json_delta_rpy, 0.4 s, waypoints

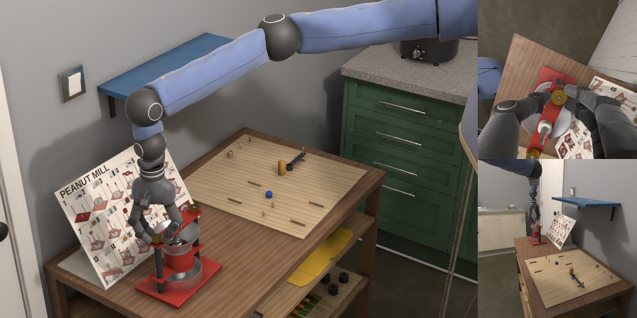R 942 -9 1007, 0 0 -100, 97 -25 0, 22, tips 0 -22 178, 15 21 178, -15 24 179. Base. Camera 714 1522 2129, 1 -86 -51, -100 -1 -1

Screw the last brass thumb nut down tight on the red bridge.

{"arm": {"position": {"x": 0.6, "y": -2.2, "z": 4.2}, "rotation": {"roll": 0.2, "pitch": -0.1, "yaw": 44.0}, "grip": 0.24, "thumb": {"thumb_x": 0.0, "thumb_y": -7.4, "thumb_z": -0.7}, "index": {"index_x": 0.0, "index_y": 6.9, "index_z": -0.8}, "middle": {"middle_x": 0.0, "middle_y": 4.7, "middle_z": -1.2}}}
